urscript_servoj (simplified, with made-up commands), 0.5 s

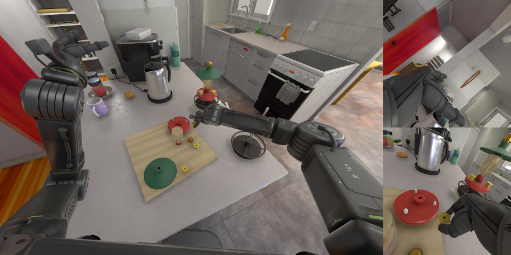R joints 76 24 -91 88 43 -51 83, 609 11 998, 2 35 -94, 100 4 3, 6, tips 13 25 104, 13 50 105, 6 38 54, -9 35 49, -18 34 44. L joints 35 34 0 140 -1 -76 119, 518 286 1396, 91 -37 17, -36 -93 -12, 81, tips 13 10 103, 18 -89 104, 3 -89 105, -11 -90 102, -24 -88 86. Torso joints 816. Base. Camera 141 -2 1485, 67 4 -74, 6 -100 0
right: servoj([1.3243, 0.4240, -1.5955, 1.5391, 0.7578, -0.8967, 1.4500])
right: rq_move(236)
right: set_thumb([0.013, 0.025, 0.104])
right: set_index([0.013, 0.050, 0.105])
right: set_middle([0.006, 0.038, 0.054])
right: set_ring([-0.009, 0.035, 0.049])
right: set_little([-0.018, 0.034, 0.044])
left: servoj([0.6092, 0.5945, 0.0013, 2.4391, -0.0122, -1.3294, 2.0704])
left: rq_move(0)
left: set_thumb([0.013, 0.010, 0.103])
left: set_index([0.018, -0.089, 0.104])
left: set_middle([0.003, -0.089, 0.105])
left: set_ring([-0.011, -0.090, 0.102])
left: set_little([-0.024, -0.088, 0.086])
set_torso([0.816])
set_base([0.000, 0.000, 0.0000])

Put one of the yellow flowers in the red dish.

right: servoj([1.3507, 0.2327, -1.5888, 1.1954, 0.8864, -0.8004, 1.2825])
right: rq_move(255)
right: set_thumb([0.014, 0.037, 0.101])
right: set_index([0.015, 0.039, 0.101])
right: set_ring([-0.008, 0.036, 0.047])
right: set_little([-0.018, 0.035, 0.043])
left: servoj([0.6105, 0.5941, -0.0002, 2.4411, -0.0123, -1.3312, 2.0700])
set_base([0.000, 0.000, 0.0001])
